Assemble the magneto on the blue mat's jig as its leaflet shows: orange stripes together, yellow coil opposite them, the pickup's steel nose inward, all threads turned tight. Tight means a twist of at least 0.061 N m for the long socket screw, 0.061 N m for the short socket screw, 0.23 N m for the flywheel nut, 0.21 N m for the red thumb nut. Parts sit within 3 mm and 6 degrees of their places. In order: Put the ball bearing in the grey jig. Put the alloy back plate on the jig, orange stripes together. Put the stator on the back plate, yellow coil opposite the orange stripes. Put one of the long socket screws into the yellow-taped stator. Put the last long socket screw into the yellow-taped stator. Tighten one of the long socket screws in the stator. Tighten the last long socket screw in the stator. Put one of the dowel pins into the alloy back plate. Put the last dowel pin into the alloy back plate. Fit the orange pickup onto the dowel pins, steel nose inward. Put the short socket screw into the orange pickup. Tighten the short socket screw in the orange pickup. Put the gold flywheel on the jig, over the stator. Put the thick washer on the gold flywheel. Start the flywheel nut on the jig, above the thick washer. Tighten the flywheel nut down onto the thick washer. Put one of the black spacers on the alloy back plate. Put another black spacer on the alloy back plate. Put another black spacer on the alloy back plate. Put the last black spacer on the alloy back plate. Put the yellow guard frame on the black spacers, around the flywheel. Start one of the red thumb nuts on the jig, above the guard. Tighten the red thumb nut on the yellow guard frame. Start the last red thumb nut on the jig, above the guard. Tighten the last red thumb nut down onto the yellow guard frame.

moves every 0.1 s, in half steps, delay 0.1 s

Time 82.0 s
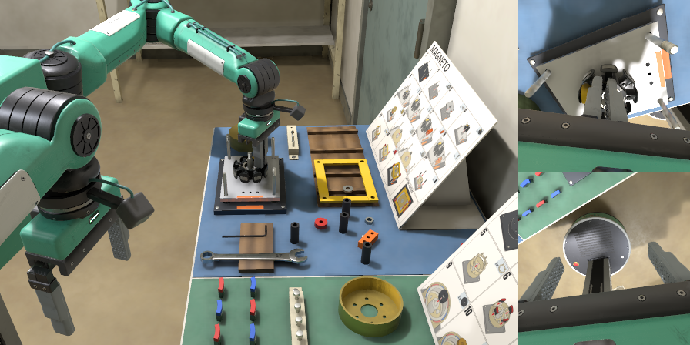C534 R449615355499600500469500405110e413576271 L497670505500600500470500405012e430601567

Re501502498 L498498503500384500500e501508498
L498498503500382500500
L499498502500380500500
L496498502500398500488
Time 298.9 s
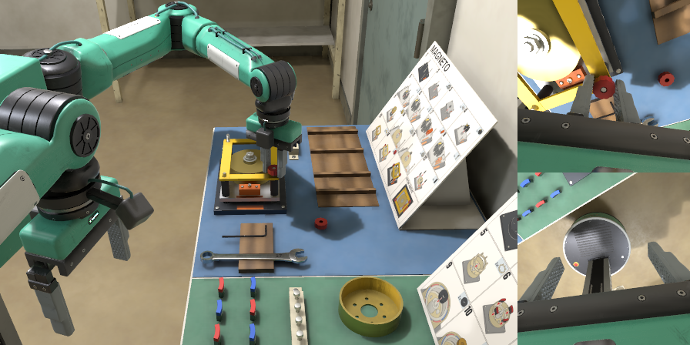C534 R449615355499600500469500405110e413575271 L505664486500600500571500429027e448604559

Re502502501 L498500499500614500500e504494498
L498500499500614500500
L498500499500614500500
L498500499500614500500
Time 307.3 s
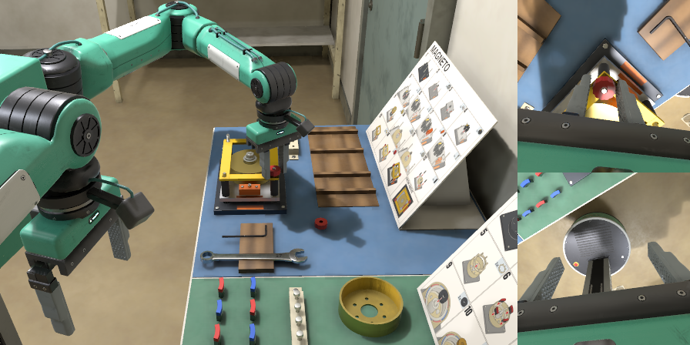C534 R449615355499600500469500405110e413575271 L505664487500600500422500437033e448604559

L496498499500386500500
L497498501500386500500
L498498499500386500500
L498498499500386500500
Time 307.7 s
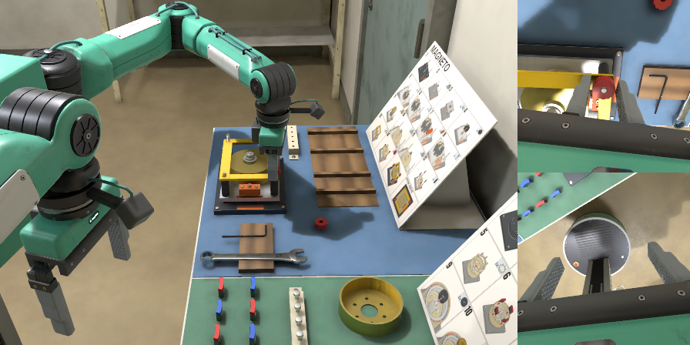C534 R449615355499600500469500405110e413575271 L505664486500600500509500400033e448604559

Re500502500 L498498499500386500500e503494499
L498496499498386499500
L498496499498386499500
L496498499500386500500
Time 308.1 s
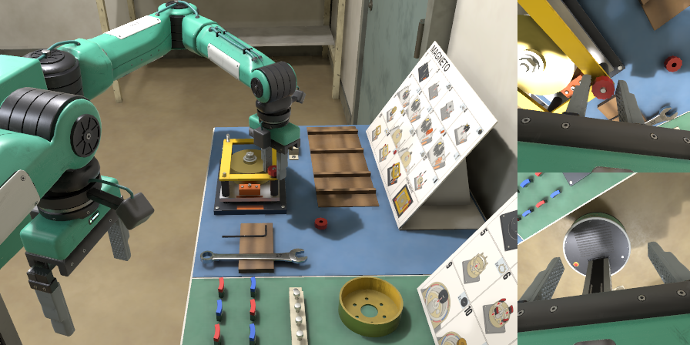C534 R449615355499600500469500405110e413575271 L505664486500600500575500434033e448603559

L498498499500386500500
L498498499500402500467
L498498499500484500500
L497498498500570500500
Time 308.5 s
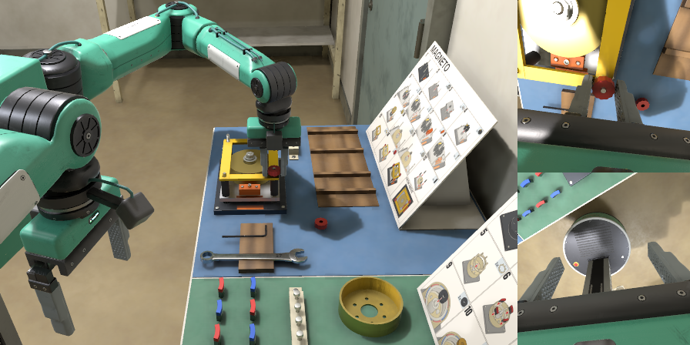C534 R449615355499600500469500405110e413575271 L505664487500600500600500495027e448604559

L498498499501606498500
L498498499501614498500
L498498499500614500500e506496499
L498498499500614500500
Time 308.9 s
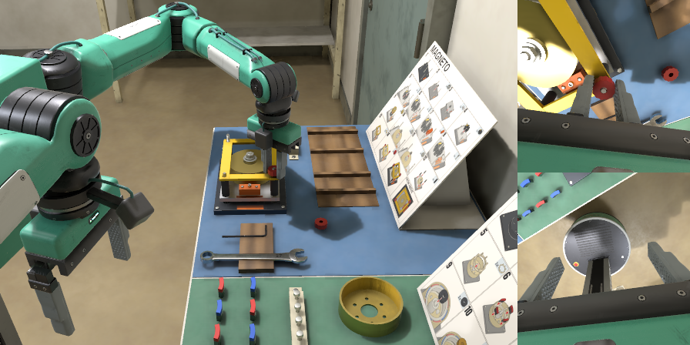C534 R449615355499600500469500405110e413575271 L505664487500600500571500429027e448604559

L498498499500614500500
L498498499500614500500
L498496499500614500500
L498496499500614500500
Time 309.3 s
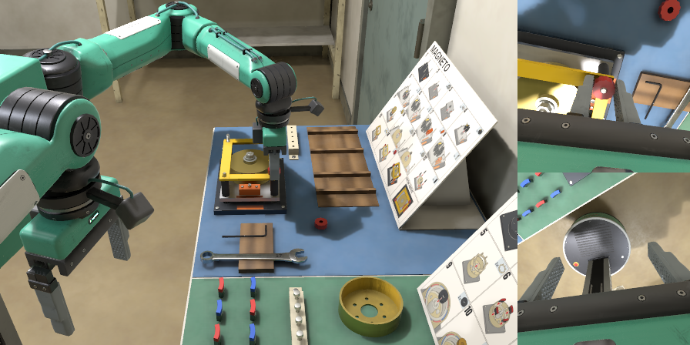C534 R449615355499600500469500405110e413575271 L505664486500600500481500402027e448604559

L498496499500614500500
Re502502501 L498496499500614500500e504494498
L498496499500614500500
L498496499500614500500
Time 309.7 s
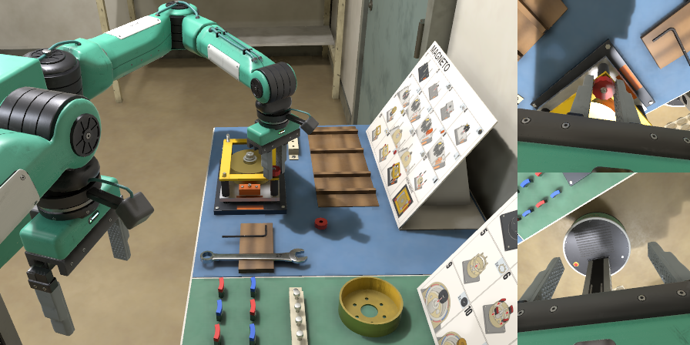C534 R449615355499600500469500405110e413575271 L505664486500600500418500442027e448604559

L498496499500614500500
L498496499500614500500
L498496499500614500500
L498496499500614500500
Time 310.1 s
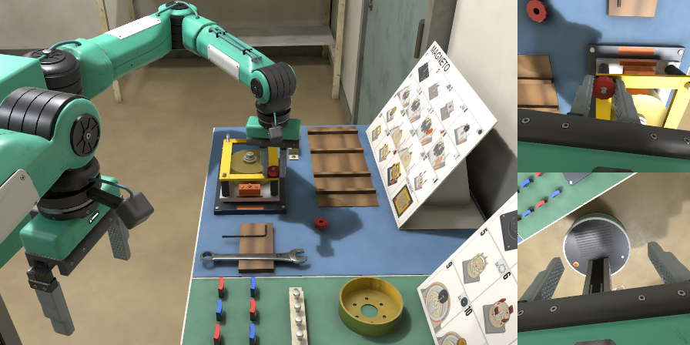C534 R449615355499600500469500405110e413575271 L505664486500600500407500536027e448604559

L498496499500614500500
L498496499500614500500
L498496499500614500500e503496499
L498496499500614500500
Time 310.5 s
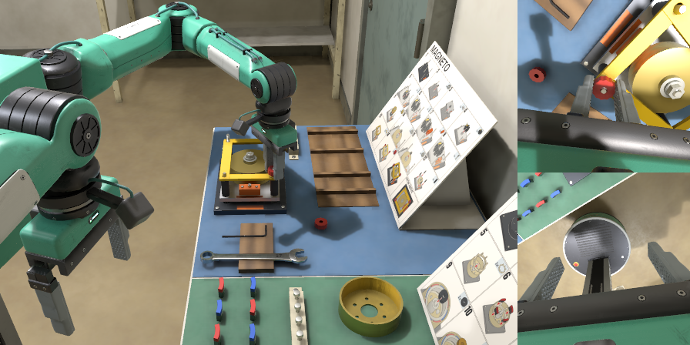C534 R449615355499600500469500405110e413575271 L505664486500600500457500590027e448604559

L498496499500614500500
L498496499500606500500
L498496499500566500500
L498496499498524499500
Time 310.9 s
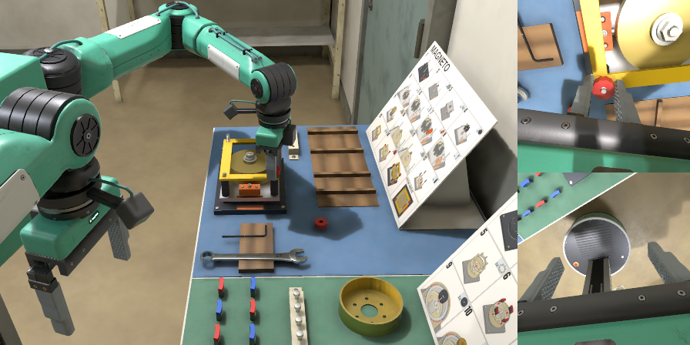C534 R449615355499600500469500405110e413575271 L505664487500600500535500594027e448604559

hold
hold
L498496499500450500510
L498496499500402500506
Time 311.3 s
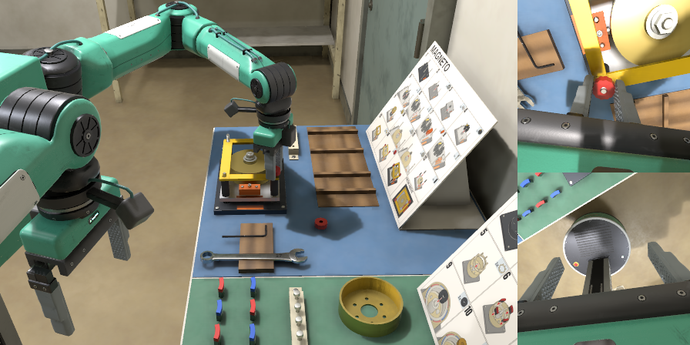C534 R449615355499600500469500405110e413575271 L505664487500600500525500597037e448604559

L497496498498388499500
Re500504500 L497498498498386499500e503494499
L497498501500386500500
L498496499500386500500
